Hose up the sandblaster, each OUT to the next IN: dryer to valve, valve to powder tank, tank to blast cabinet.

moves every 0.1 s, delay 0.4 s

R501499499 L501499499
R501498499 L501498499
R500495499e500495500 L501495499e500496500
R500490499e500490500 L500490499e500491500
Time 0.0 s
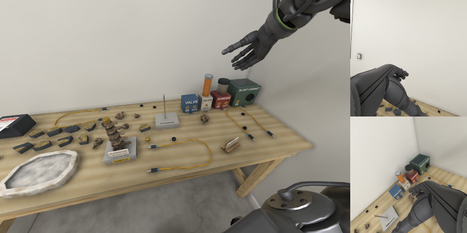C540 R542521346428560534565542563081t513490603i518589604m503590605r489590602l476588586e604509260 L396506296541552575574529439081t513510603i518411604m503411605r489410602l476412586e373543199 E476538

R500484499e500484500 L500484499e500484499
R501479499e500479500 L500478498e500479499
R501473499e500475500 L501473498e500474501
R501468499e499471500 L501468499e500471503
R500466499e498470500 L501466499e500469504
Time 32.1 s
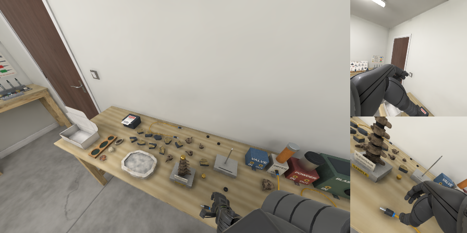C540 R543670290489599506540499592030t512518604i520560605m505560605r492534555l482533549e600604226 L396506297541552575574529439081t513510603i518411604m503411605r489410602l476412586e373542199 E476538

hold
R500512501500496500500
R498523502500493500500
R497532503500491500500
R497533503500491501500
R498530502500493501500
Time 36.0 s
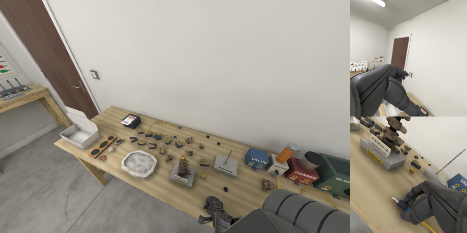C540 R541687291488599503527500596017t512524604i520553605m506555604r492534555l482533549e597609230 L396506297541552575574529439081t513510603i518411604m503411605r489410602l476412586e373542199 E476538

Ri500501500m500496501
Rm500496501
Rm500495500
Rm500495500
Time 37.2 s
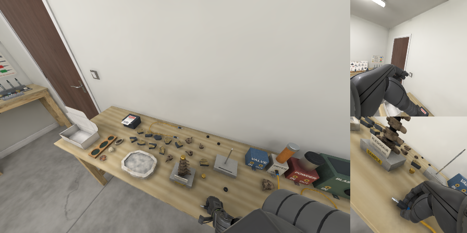C540 R541687291488599503527500596010t512526604i520549605m505547604r492534555l482533549e597609230 L396506297541552575574529439081t513510603i518411604m503411605r489410602l476412586e373542199 E476538

R519464511503512504500
R529460517504518506500t501510497i499495498m499495498r500500498l500501498e516479494
R539462523506524507500t502512496i499494497m499495497r500500498e514479492
R545467526506528508500t502513496m499494497r500500498e511482490
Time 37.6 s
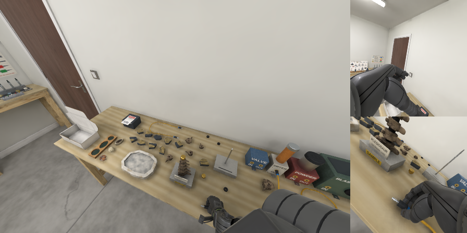C540 R542685291488599503528500596009t512526604i520549605m506547605r492533552l482533546e598608230 L396506297541552575574529439081t513510603i518411604m503411605r489410602l476412586e373542199 E476538

R550473529507530509500t502515495i499493497m499493496r500501498l500501498e507486489
R553478528506531510500e504489490
R555483527504532510500e503492492
R556488525501532511500m500494497r500501499e502494496
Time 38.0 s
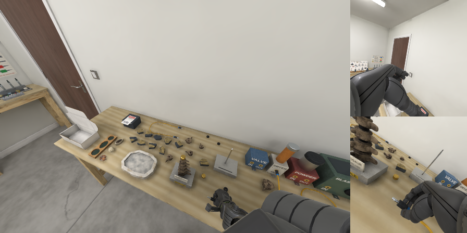C540 R550673297483598510546499589009t512526604i519549605m505547605r492533550l482534545e602602228 L396506297541552575574529439081t513510603i518411604m503411605r489410602l476412586e373543199 E476538

R556494522499531512500e502496500
R555498520497531513500e503498504
R553501517495530514500e504499508
R551503516493530514500e503502511
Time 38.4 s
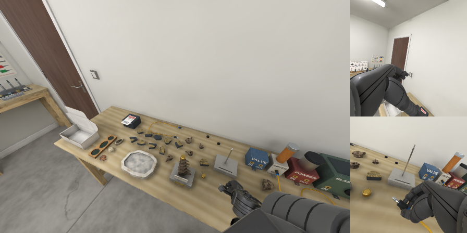C540 R566666306478595522572501569009t512526604i519549605m504547605r492534548l482535543e604598225 L396506297541552575574529439081t513510603i518411604m503411605r489410602l476412586e373542199 E476538

R548505514492530514500t501514495r499501499e502504515
R546507513491531513500e501506518
R544509511490532512500e501508521
R542509510490532510500
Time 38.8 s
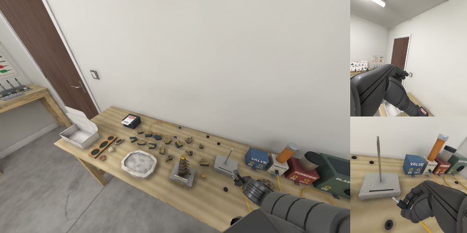C540 R583665312472592526590515542009t512526604i520549605m505547605r492535547l482535543e605597226 L396506297541552575574529439081t513510603i518411604m503411605r489410602l476412586e373542199 E476538

R539510509489531509500e501508527
R535510508489528508500e505501531
R531510508490525506500e509494534
R526510508491520504500e511490534
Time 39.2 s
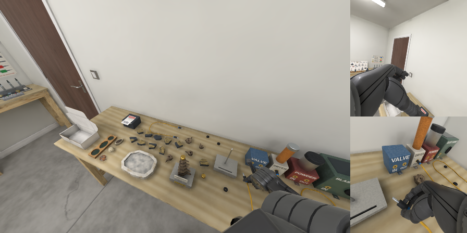C540 R597668316468591527595531508009t512526604i519549605m505547605r491536547l482535543e606598231 L396506297541552575574529439081t513510603i518411604m503411605r489410602l476412586e373542199 E476538

R521511510494515502500e510489533
R514509509496510501500e508490527
R509505506
R504502502t501512497i499494498m500495498
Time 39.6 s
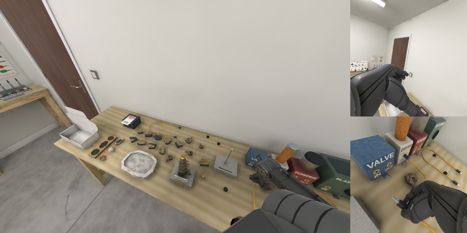C540 R608671319468591527589539476009t512526604i519549605m505547605r491536547l482535543e607599240 L396506297541552575574529439081t513510603i518411604m503411605r489410602l476412586e372542199 E476538

Rt500510498i499495499
hold
hold
hold
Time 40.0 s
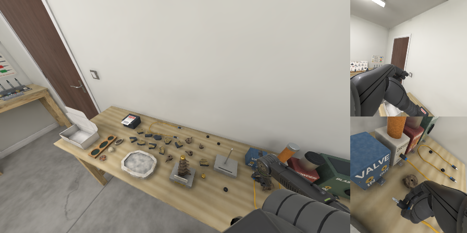C540 R613674322470592526585538464009t512526604i520549605m505547605r491536547l482535543e610596248 L396506297541552575574529439081t513510603i518411604m503411605r489410602l476412586e372542199 E476538

R503501506499500501500e503495511
R506503513e505490522
R510505521498500501500e505487532
R512506525e503488537
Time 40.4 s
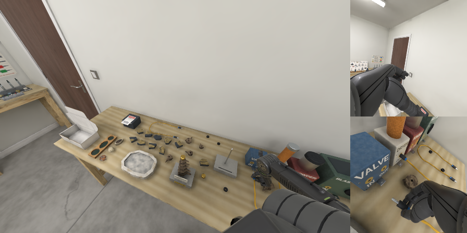C540 R613674322470592526585538464010t511526605i519549605m505547605r491536547l482535543e610596249 L396506297541552575574529439081t513510603i518411604m503411605r489410602l476412586e372542199 E476538

R514505528t502512496i500495498e499492536
R515504528499500500500t502514496i499494498m500494497
R513503524t502515495i499493497m499493497
R510501518
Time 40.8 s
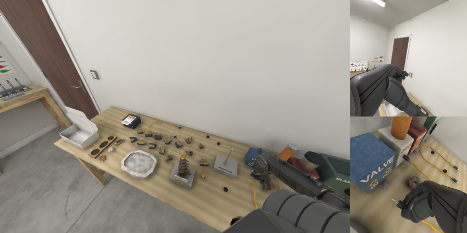C540 R614675326469592525585539464010t511526605i519549605m505547605r491536547l482535543e611594254 L396506297541552575574529439081t513510603i518411604m503411605r489410602l476412586e372542199 E476538

R506501513
R504500509t502510497i499495498m500495497
R503500507
R503499505
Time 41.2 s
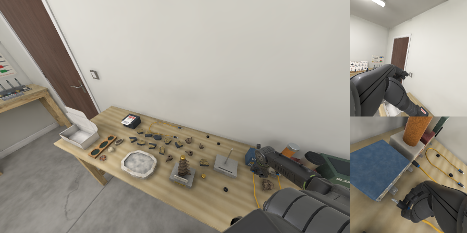C540 R619677334468592524585539463009t511526604i520548605m505547605r491536547l482535543e610593264 L396506297541552575574529439081t513510603i518411604m503411605r489410602l476412586e372542199 E476538

R502499504m500495498
R502499503
hold
hold
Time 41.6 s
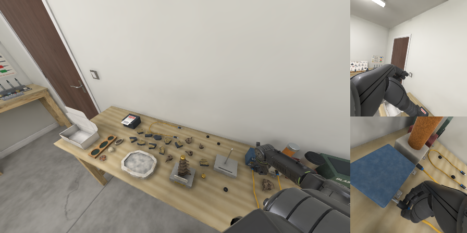C540 R620677338468592524585538463010t512526604i519548605m505547605r491536547l482535543e608594268 L396506296541552575574529439081t513510603i518411604m503411605r489410602l476412586e372542199 E476538

hold
hold
R499499500t502517494i499492497m499492496r500500501l500500501
Rt503526489i498487495m499488494
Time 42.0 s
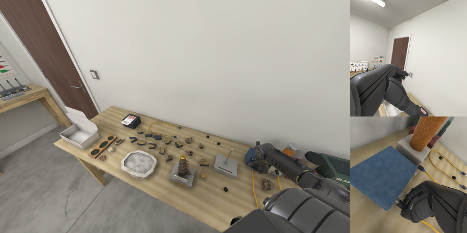C540 R621677339469592524585538463010t512526604i519549605m505547605r491536547l482535543e608594269 L396506296541552575574529439081t513510603i518411604m503411605r489410602l476412586e372542199 E476538

R498500502t503528488i498486494m499487493
R498500504r500501500
R499499505501500500500t503529486i497484493m499486492r500501499l500500499
R501498506502500499500t504532484i496483492m498484491
R501499507503500499500t505535481i496481491m499482490
R501500507504500498500t507537478i498479490m500482489
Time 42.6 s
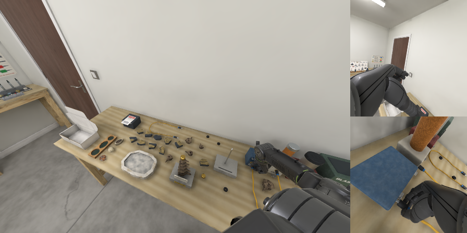C540 R620677339469592524585538463008t512527604i520549605m505547605r491536548l481535544e607595270 L396506296541552575574529439081t513510603i518411604m503411605r489410602l476412586e372542199 E476538

R501500508505500499500
R501499509504500499500t506537478m499481489
R501498509
R501498510
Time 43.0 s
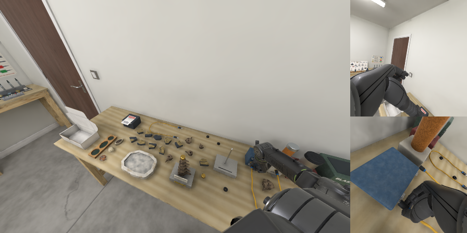C540 R621677341469592524585538463008t511528604i516549605m505547605r491536547l481535543e607595271 L396506297541552575574529439081t513510603i518411604m503411605r489410602l476412586e373542199 E476538

R501499512
R501499513
R501498514
R501498515
